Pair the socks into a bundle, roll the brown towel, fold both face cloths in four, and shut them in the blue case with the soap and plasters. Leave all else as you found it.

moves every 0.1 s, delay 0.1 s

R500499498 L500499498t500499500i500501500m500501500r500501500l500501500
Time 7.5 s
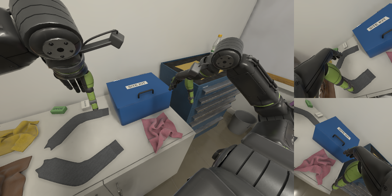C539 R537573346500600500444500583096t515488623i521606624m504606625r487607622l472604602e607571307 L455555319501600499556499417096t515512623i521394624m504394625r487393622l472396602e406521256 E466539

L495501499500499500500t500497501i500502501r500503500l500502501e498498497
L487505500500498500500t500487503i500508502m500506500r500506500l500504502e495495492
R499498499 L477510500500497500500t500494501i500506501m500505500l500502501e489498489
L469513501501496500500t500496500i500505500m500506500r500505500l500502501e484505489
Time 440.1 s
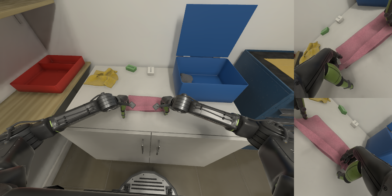C549 R527638347495600501485498599034t514523624i522572625m505572625r488572622l473574609e601590285 L469638348505600501485502401061t515506625i515403626m506457574r490460566l478461559e396593284 E503549

Ri499500500 L502500500t500497500i500498498m500500501
L502500500t500498499i500500498m500500501r500500501l500500501
L502500501t500495499i500503498
Rm499499501 L502500501t500497500i500501499
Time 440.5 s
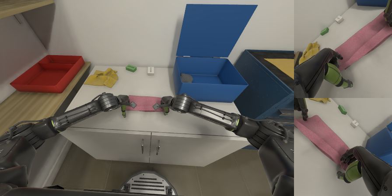C549 R527638347495600501485498599034t514523624i521572625m505572625r488572622l473574609e601590285 L469639348505600501485502401054t515501625i515408626m506457574r490460566l479461559e397594284 E503549

Ri500499501 L502499500t500495500i500504500
L502499500t500495500i500505500
L502500501t500493500
Rm500500499 L502500501i500504500
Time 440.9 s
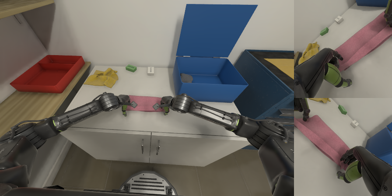C549 R527638347495600501485498599034t514523624i521571626m504571626r488572622l473574609e601590285 L470639349505600501485502401045t515495624i515413626m506457574r490460566l478461560e398594285 E503549

Lt500496500i500505500e501497504
L501499500t500496500i500505500
Ri499500500 L501499501t500494500i500505500
L502500501t500497500i500505500
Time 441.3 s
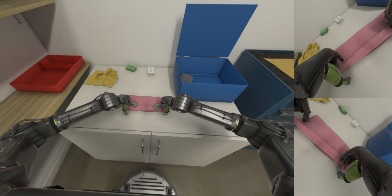C549 R527638347495600501485498599033t514523624i521571626m504571625r488572622l473574609e601590285 L471639349505600501485502401037t515489624i515418625m506457574r490460566l478461560e398593286 E503549

Lt500495500i500505500
Ri500500499 L501499500i500505500
L501499500t500496500i500505500
Lt500496500i500504500
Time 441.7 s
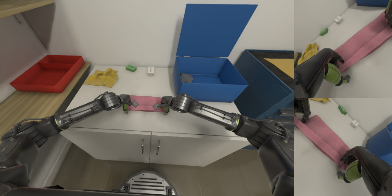C549 R527638347495600501485498599033t514523624i520571626m504571625r488572622l473574609e601590285 L471639350505600501485502401028t515484624i515424626m506457574r490460566l478461560e399593286 E503549

Rm501501500 Lt500496500
Lt500499500
Ri501500500 Lt500495499i500506499m500500499r500500499l501500499
Lt500499500i500502500m500499500r500500499l501500500
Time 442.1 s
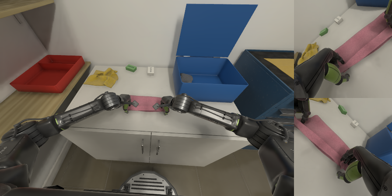C549 R527638347495600501485498599034t514523624i521571625m504571625r488572622l473574609e601590285 L471639350505600501485502401022t515480624i516428626m506457574r490460566l478461560e399593286 E503549

Lt500495499i500505499m500500499l500500499
Lt500500501i500498500m500500501r500500501l500500501
hold
Ri499500500
Ri499500501 Lt500501500
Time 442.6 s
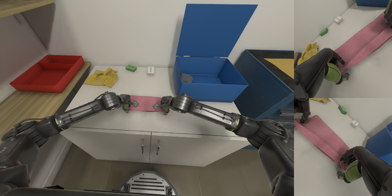C549 R527638347495600501485498599034t514523624i522571625m505572625r488572622l473574609e601590285 L471639350505600501485502401019t515477625i516430625m506457574r490460566l479461560e399593286 E503549

Rm499500500 Li499499500
hold
hold
Lt500496499i500501500
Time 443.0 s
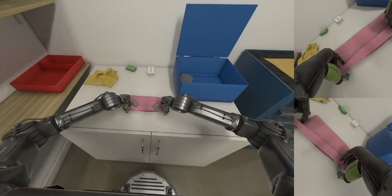C549 R527638347495600501485498599034t514523624i521571626m504572625r488572622l473574609e601590285 L471639350505600501485502401020t515478625i515429625m506457575r490460567l479461560e399593286 E503549

Lt500494500i500504501
Li500504500
Lt500496500i500505500
Ri500500499 Lt500495500i500506500
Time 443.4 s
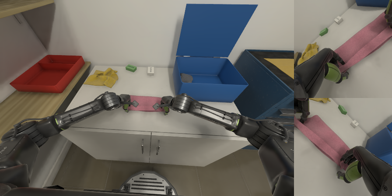C549 R527638347495600501485498599034t514523624i521571626m504572625r488572622l473574609e601590285 L471639350505600501485502401013t515473625i515432625m506457574r490460567l479461560e399593286 E503549

hold
Ri501500499 Lt500496500i501506500
Lt500495500i501506500
Lt500495500i501506500
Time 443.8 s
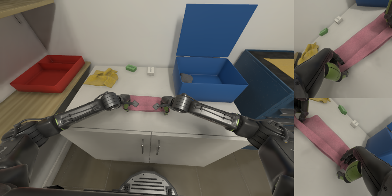C549 R527638347495600501485498599034t514523624i521571625m504572625r488572622l473574609e601590285 L471639350505600501485502401005t515468625i516439626m506457574r490460567l479461560e399593286 E503549

Lt499495500i500506500
Lt499495500i500506500
Lt500495500i501506499
Lt500494499i501507498
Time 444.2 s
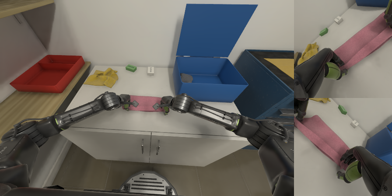C549 R527638347495600501485498599034t514523624i522571625m504572625r488572622l473574609e601590285 L471639350505600501485502401000t515462625i516445626m506457574r490460567l479461560e399593286 E503549

Lt500492499i501507498
Lt500494499i500504499l500500499
Lt501491497i502509497m500500499r500500498
Lt502486495i503515495m500500497r500500497l500500497
Lt502484494i503517494r500500497l501500497
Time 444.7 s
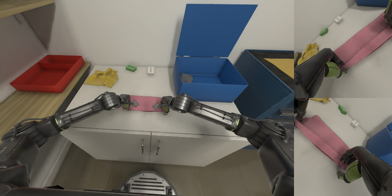C549 R527638347495600501485498599034t514523624i522571625m504572625r488572622l473574609e601590285 L471639350505600501485502401000t515461625i516445626m506457574r490460566l479461559e399593286 E503549

Li502517494m500500497r500500497
Lm500500497r500500497l501499498
Lm500500497r500500497l501500498
Lm500500497r500500497l500500498
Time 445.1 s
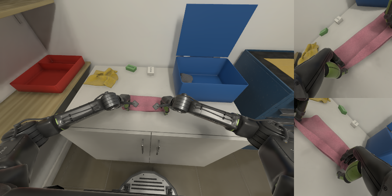C549 R527638347495600501485498599034t514523624i522571625m504572625r488572622l473574609e601590285 L471639350505600501485502401000t515462625i516447626m506456570r490460562l479460556e399593286 E503549

Lm500500497r500500497l500500498
Lm500500497l500500498
Lm500500497r500499498l500499498
Lm500500497r500499498l500499498
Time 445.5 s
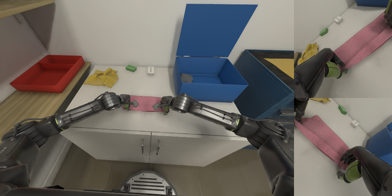C549 R527638347495600501485498599034t514523624i522571625m504572625r488572622l473574609e601590285 L471639350505600501485502401000t515462625i516447626m506456566r490460559l479460553e399593286 E503549

R500496499 L501496500m500499498
R500491500 L501491501m500499498r499499499l500499499
R500486502501500500500 L502484502m500499499
R500482503e501490506 L502480504r500499499
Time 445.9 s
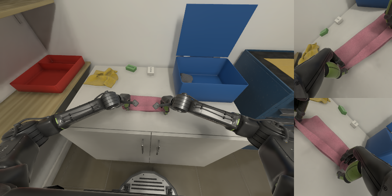C549 R527636347495600501485498599034t514523624i522571625m504572625r488572622l473574609e601590285 L472638350505600502485502401000t515462625i516447626m506456563r490459557l478459551e399593287 E503549

R500479505 L502478506499500500500r500498499
R500478506 L502478508
R500478508 L502478511
R500478509 L501478513
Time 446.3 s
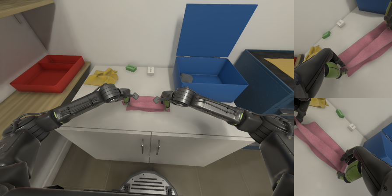C549 R526628349495600502485498599034t514523624i522571625m504572625r488572622l473574609e601585288 L472629353505600501485501401000t515462625i516447626m506455563r490457556l478458551e400590290 E503549

R501478511499500500500 L501479516499500500500
R501479513 L501481518
R501482515499500500500 L501484519499500500500
R501486515498500500500 L501486520499500500500
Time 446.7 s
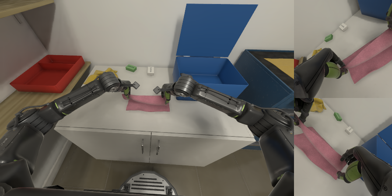C549 R527619354495600501485499599034t514523624i522571625m504572625r488572622l473574609e599581291 L473621360505600500485500401000t515462625i516448626m506455563r490457556l478458551e403586295 E503549

R501488517498500500500 L501488521498500500500
R502489520498500500500 L501490523498500500500
R502491522498500500500 L501492523498500500500
R502494522498500500500 L502493523498500500500
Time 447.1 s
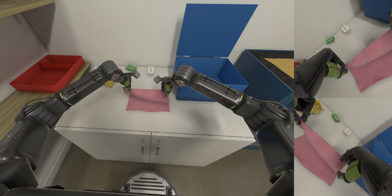C549 R527614362495600497485502599034t514523624i522571625m504572625r488572622l473574609e596578295 L473616370505600497485497401000t515462625i516448626m506455563r490457556l478458551e408583300 E503549

R501498522498500500500 L502497523497500500500
R501501522497501500500e485493510 L501502522497500500500e517491512
R501505523497501500500 L501505521498499500500
R502508523498500500500 L501508520498499500500
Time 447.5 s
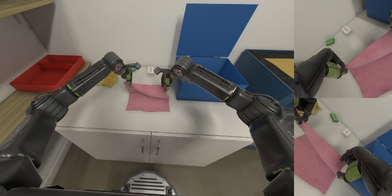C549 R527613371495600493485507599034t514523624i522571625m504572625r488572622l473574609e590575299 L474616380505600492485493401000t515462625i516448626m506455563r490457556l478458551e415579305 E503549

R502511522499500500500 L501512520498500500500
R502512521499500499500 L501513519
R501516520 L501515519
R501518519 L501518518
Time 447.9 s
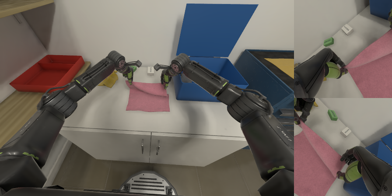C549 R528618381495599489485510598034t514523624i522571625m504572625r488572622l473574609e583575303 L474621389505599488485489402000t515462625i516448626m506455563r490457556l478458551e423578309 E503549

R501515513 L501515512
R500508505502500500500 L501508505
R500500491504500500500 L500500493504500500500
R499494478507500500500 L499494481507500500500
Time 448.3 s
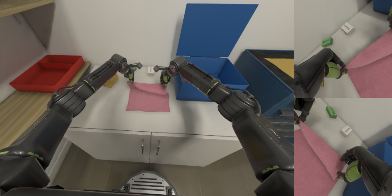C549 R528625387495599489485510598034t514523624i522571625m504572625r488572622l473574609e577576304 L475627395505599489485490402000t515462625i516448626m506455563r490457556l478458551e430579310 E503549

R499493470508500501500 L498493473508500500500
R498495469507500501500e526506486 L498494472507500500500
R499498471505500500500 L499497473507500500500
R498499473504500500500 L499499475507500500500
